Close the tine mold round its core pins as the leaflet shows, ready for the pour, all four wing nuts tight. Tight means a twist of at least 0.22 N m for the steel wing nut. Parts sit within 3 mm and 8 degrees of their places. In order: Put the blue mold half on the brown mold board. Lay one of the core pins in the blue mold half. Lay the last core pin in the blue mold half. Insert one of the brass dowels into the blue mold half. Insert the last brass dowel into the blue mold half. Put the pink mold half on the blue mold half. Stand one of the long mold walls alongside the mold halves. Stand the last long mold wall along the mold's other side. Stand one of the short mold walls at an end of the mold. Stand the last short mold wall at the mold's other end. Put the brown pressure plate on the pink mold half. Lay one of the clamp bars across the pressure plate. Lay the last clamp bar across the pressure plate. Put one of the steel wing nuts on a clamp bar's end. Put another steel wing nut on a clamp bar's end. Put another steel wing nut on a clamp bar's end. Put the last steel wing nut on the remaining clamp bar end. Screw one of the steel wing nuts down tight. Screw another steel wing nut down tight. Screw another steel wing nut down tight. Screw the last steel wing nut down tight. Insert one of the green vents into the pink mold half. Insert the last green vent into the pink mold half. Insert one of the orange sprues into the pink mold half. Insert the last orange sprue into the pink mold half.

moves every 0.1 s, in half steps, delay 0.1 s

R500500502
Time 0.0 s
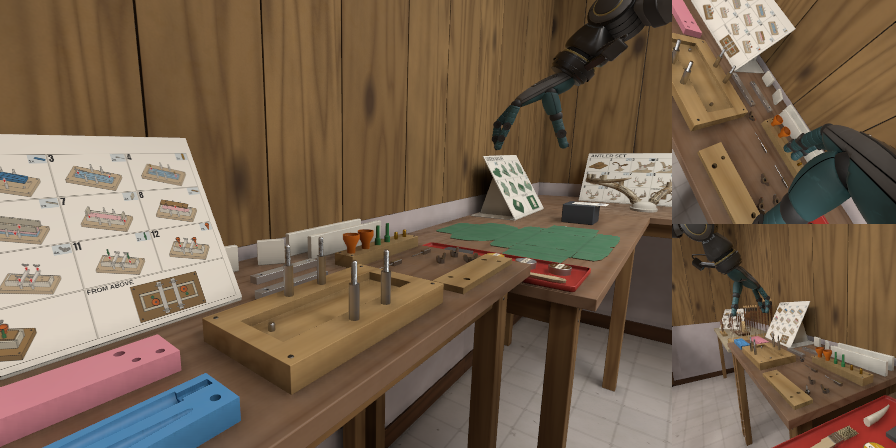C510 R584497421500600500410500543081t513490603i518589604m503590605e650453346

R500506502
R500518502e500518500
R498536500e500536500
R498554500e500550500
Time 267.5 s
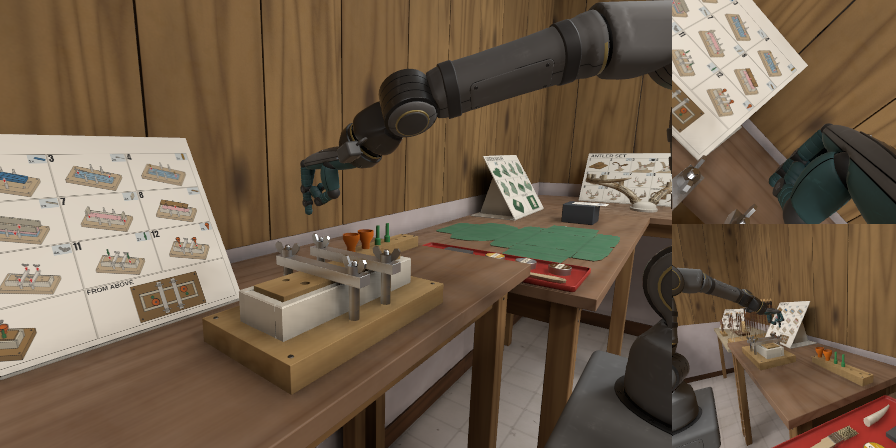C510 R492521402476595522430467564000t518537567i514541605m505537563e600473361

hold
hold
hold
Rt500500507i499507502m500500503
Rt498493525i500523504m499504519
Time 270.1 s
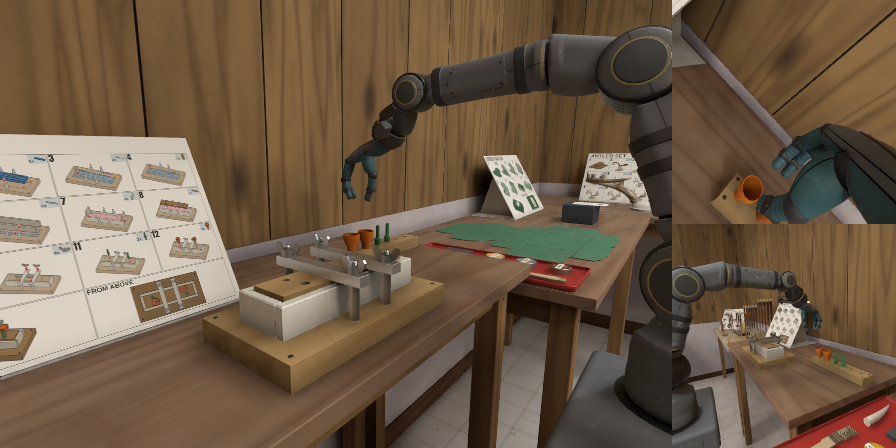C510 R515521450498600502426497568028t513519605i520558606m505559606e597477380

R558540617t500502500i500500499m500499500
R550556598i500501500
R534562564
R518558536500500500500
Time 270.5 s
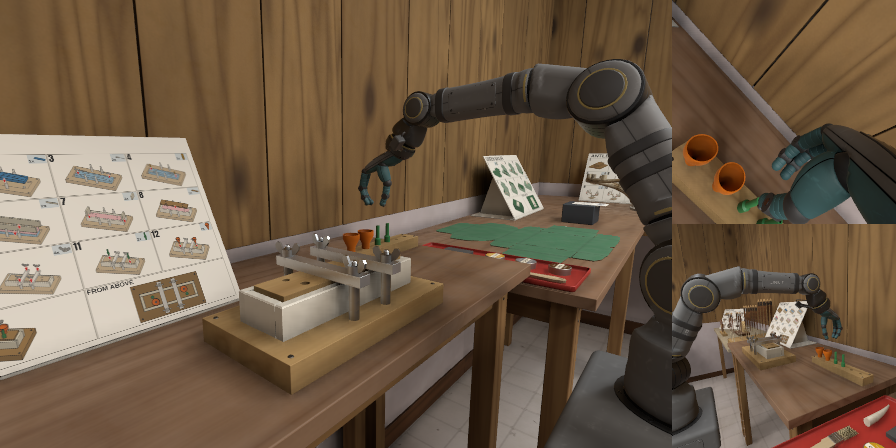C510 R525528469500600500426500568025t513520605i520558605m505558605e597483394

R507538513
hold
hold
hold
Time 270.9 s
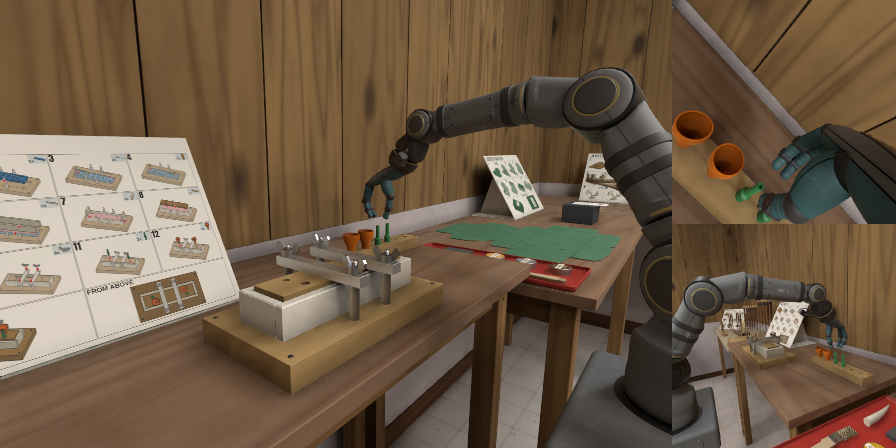C510 R526535472500600500426500567025t513520605i520558605m505558605e598485397

R500500500
hold
R500510500
R500526500
R500544500
R500554500
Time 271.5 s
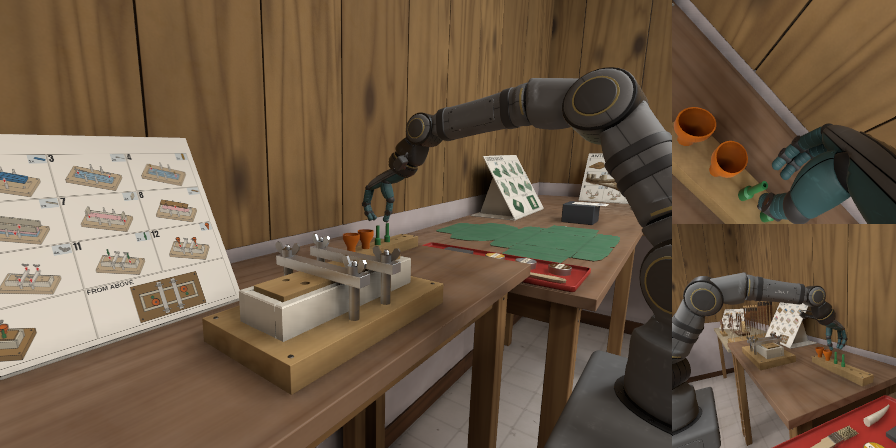C510 R526537472500600500426500567025t513520605i520558605m505558605e598485397

R500558500
R500554500
R500542500
R500524500
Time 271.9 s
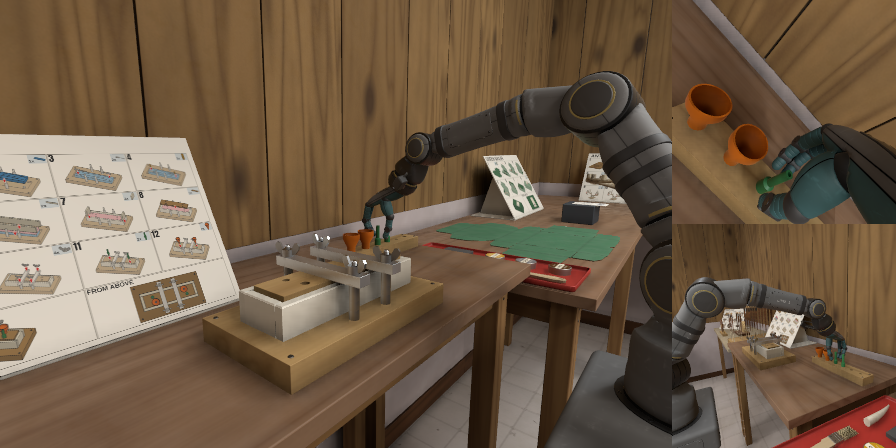C510 R526547472500600500426500567025t513520605i520558605m505558605e598486398

hold
hold
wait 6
Rt500505500i500495500m500494500
hold
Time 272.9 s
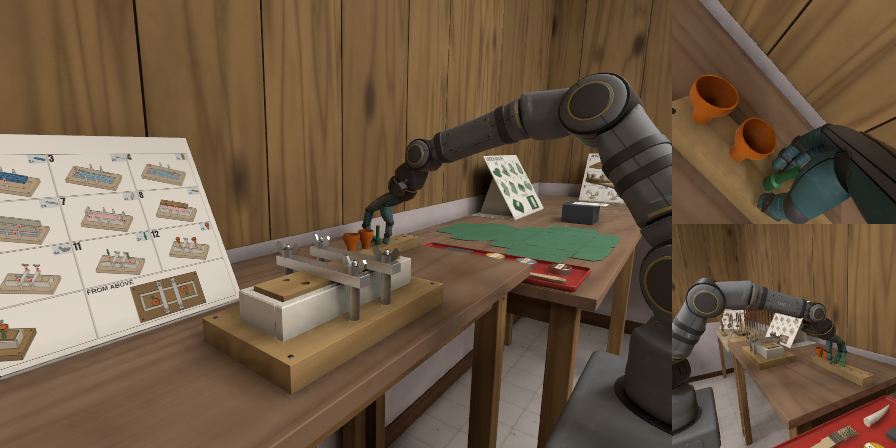C510 R526549472500600500426500567025t513521605i520558605m505558606e598487399

Rt500505500i500494500m500494500
Rt500505500i500494500m500494500
Rt499505500i500494500m500494500
Rt499505500i500494500m500494500
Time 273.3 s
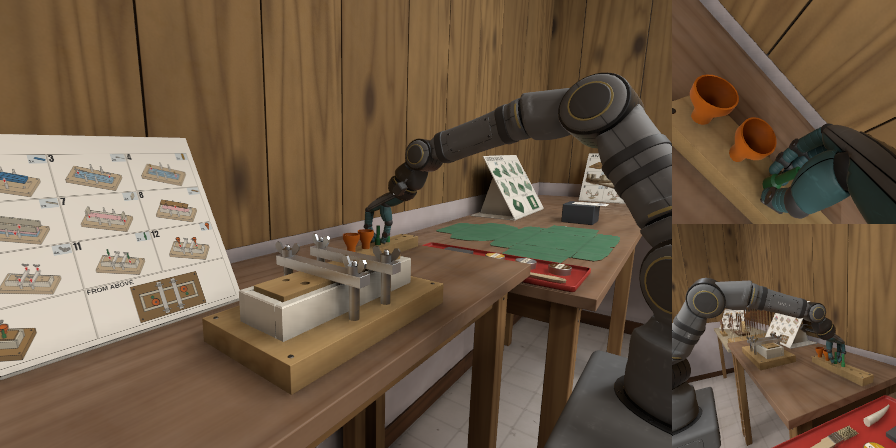C510 R526549472500600500426500567011t513527605i520551606m505550606e598487399

Rt500501499i500498499m500499499
Rt501505498i499497499m500497498
R500500498t501510497i499496498m500496497
Rt501511497
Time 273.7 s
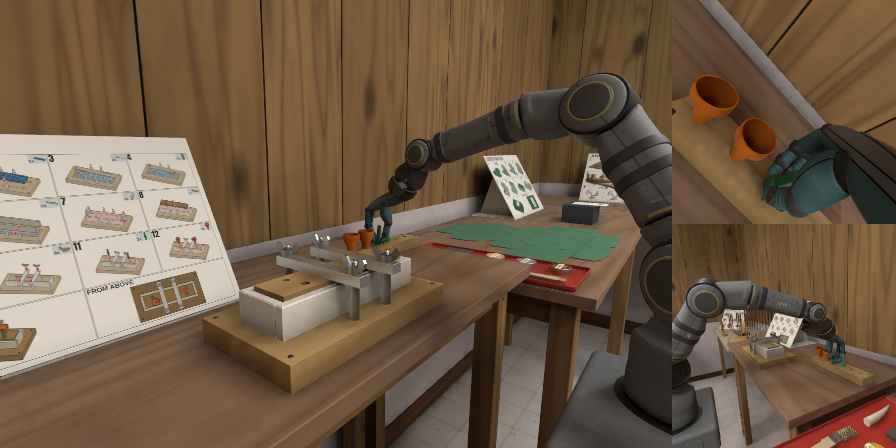C510 R526549472500600500426500567008t513528604i520549606m505548605e598487399

Ri499495498m500495498
Rt501509497i499494498
R502488500
R502468500
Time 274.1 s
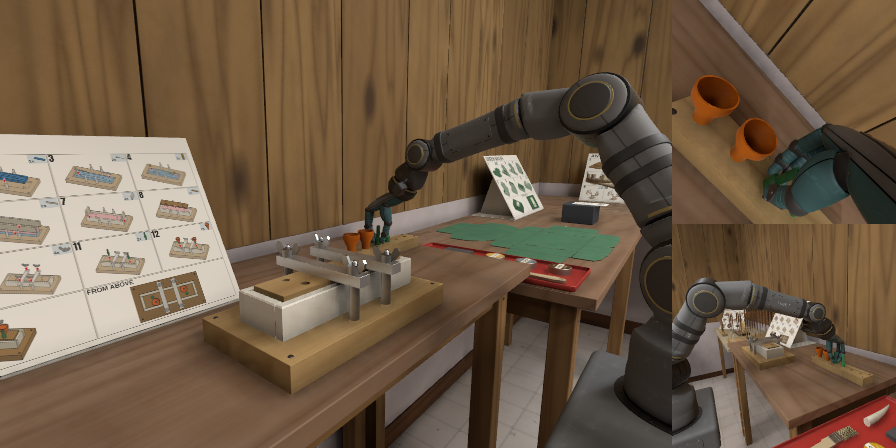C510 R526549472500600500426500567007t513529604i520549605m506548605e598487398

R500442500
R498416498
R490402481
R481402454
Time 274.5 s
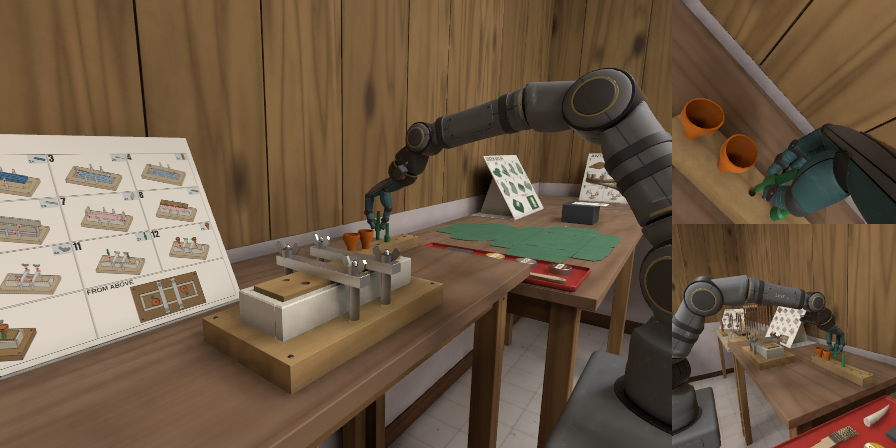C510 R526539472500600500426500567007t513529604i520549605m506548605e598485397

R468416420
R457434395
R450452380
R449464372
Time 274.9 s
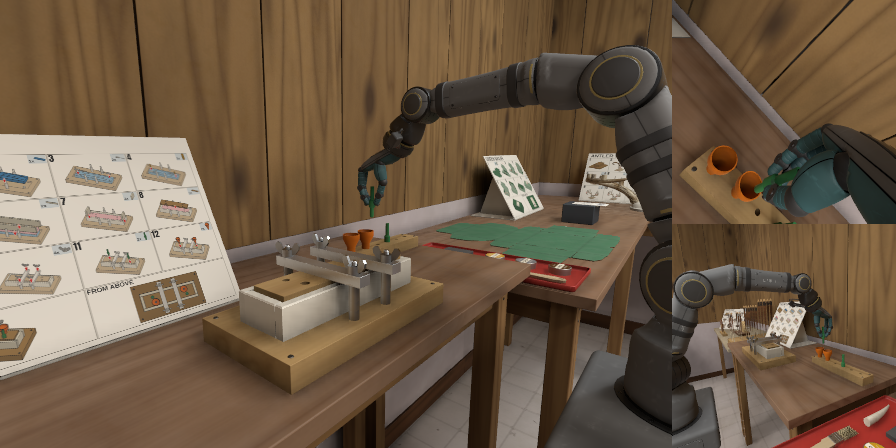C510 R520525458500600500426500567007t513529604i520549605m506548605e597480388

R449472370
R449478368
R449482368
R451486366
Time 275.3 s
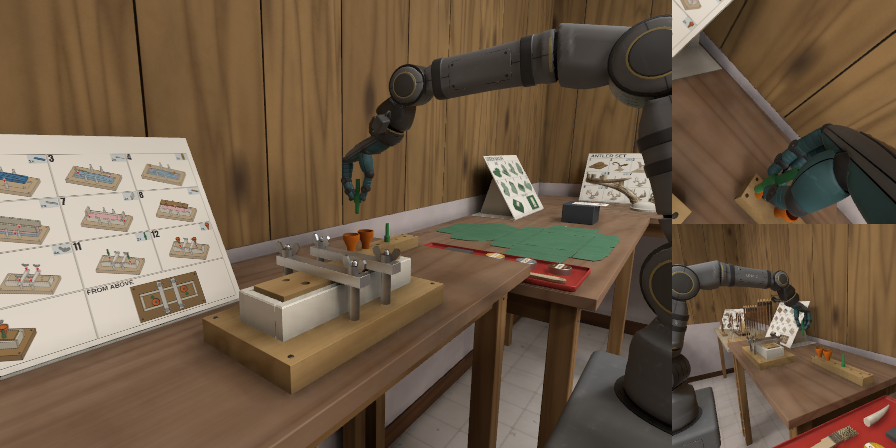C510 R511520435500600500426500568007t513529604i520549605m506548605e597475376

R451488366
R449492366
R449496366
R447502368
